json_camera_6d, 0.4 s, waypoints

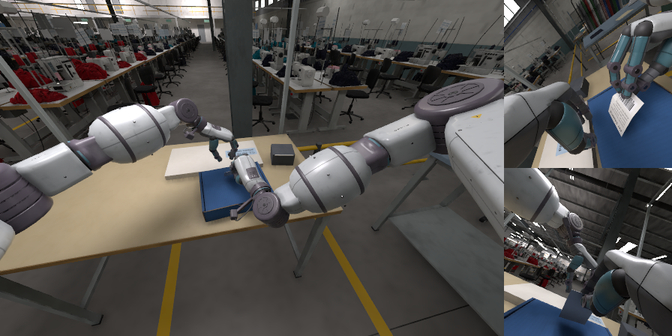R -66 3 654, -39 -1 92, -12 -99 -6, 0, tips 22 44 153, 30 61 154, 5 62 155. L -119 -51 748, 3 72 69, -93 28 -25, 30, tips 21 -33 153, 30 -83 155, 6 -84 154. Base. Camera 580, 0 -77 -63
{"right": {"position": [-0.066, 0.003, 0.654], "rotation": [-0.912, 0.138, -0.386, -0.122, -0.990, -0.065], "gripper": 0.000, "thumb": [0.022, 0.044, 0.153], "index": [0.030, 0.061, 0.154], "middle": [0.005, 0.062, 0.155]}, "left": {"position": [-0.119, -0.051, 0.748], "rotation": [0.376, 0.630, -0.679, -0.926, 0.280, -0.252], "gripper": 0.030, "thumb": [0.021, -0.033, 0.153], "index": [0.030, -0.083, 0.155], "middle": [0.006, -0.084, 0.154]}, "base": [0.000, 0.000, 0.000]}

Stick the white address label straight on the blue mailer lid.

{"right": {"position": [-0.069, -0.002, 0.662], "rotation": [-0.904, 0.100, -0.416, -0.079, -0.995, -0.068], "gripper": 0.000, "thumb": [0.022, 0.050, 0.151], "index": [0.030, 0.057, 0.152], "middle": [0.006, 0.060, 0.153]}, "left": {"position": [-0.119, -0.051, 0.748], "rotation": [0.376, 0.630, -0.679, -0.926, 0.280, -0.252], "gripper": 0.030, "thumb": [0.021, -0.033, 0.153], "index": [0.030, -0.083, 0.155], "middle": [0.005, -0.083, 0.154]}, "base": [0.000, 0.000, 0.000]}
